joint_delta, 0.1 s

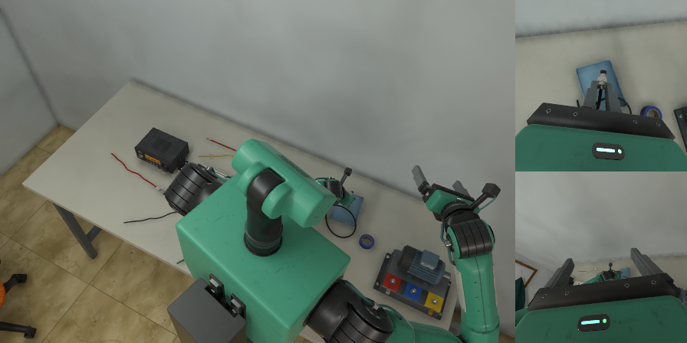R joints 44 38 -4 140 -113 85 41, 495 -183 1518, 71 63 -31, 54 -77 -34, 110. L joints 30 14 -50 69 7 -50 -137, 701 103 904, 61 -7 -79, -10 -99 1, 16. Torso joints 915. Base. Camera -272 -268 2388, 44 39 -81, 68 -73 2

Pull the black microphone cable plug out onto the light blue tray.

R500500501501500500500500 L503477492420487562508484 B500500500
